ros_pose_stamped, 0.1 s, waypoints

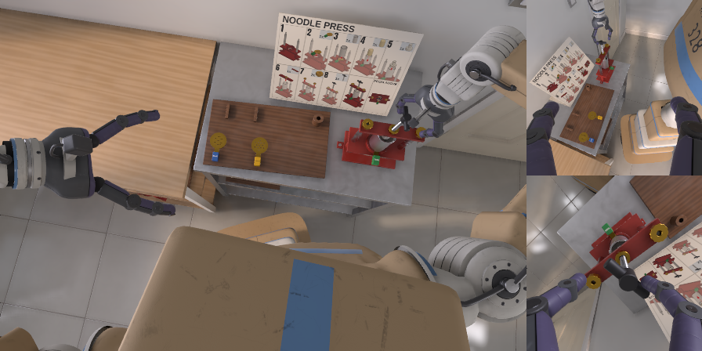R 331 -468 1097, 0 1 -100, 91 42 0, 64, tips 0 -41 146, 0 39 147. L 289 97 1428, -3 -77 -64, -100 5 -1, 126, tips 0 75 146, 0 -74 147. Base. Camera 134 -27 1921, 19 -4 -98, -25 -97 0
right_pose: {position: {x: 0.3307, y: -0.4678, z: 1.0974}, orientation: {x: -0.540, y: -0.842, z: -0.002, w: 0.003}}
right_gripper: {position: 0.0637}
right_thumb: {thumb_x: 0.0000, thumb_y: -0.0408, thumb_z: 0.1461}
right_index: {index_x: 0.0000, index_y: 0.0395, index_z: 0.1468}
left_pose: {position: {x: 0.2891, y: 0.0973, z: 1.4278}, orientation: {x: 0.623, y: -0.657, z: 0.297, w: 0.303}}
left_gripper: {position: 0.1261}
left_thumb: {thumb_x: 0.0000, thumb_y: 0.0746, thumb_z: 0.1460}
left_index: {index_x: 0.0000, index_y: -0.0741, index_z: 0.1465}
base: {forward: 0.0000, left: 0.0000, turn_left: 0.000}

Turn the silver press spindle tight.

right_pose: {position: {x: 0.3259, y: -0.4941, z: 1.0957}, orientation: {x: -0.522, y: -0.853, z: -0.002, w: -0.001}}
right_gripper: {position: 0.0670}
right_thumb: {thumb_x: 0.0000, thumb_y: -0.0402, thumb_z: 0.1460}
right_index: {index_x: 0.0000, index_y: 0.0431, index_z: 0.1468}
left_pose: {position: {x: 0.2883, y: 0.0961, z: 1.4282}, orientation: {x: 0.623, y: -0.657, z: 0.297, w: 0.303}}
base: {forward: 0.0001, left: -0.0001, turn_left: 0.000}
